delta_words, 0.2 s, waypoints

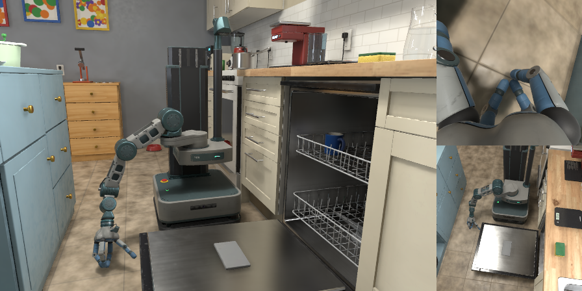R -500 816 1195, 10 81 -57, -99 10 -3, 121, tips 0 -126 135, 16 0 158, 0 14 158, -13 0 158. Camera 869, 0 22 97, 100 0 0

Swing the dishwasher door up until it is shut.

R right 0 close 1i501500500m500500500r500500500
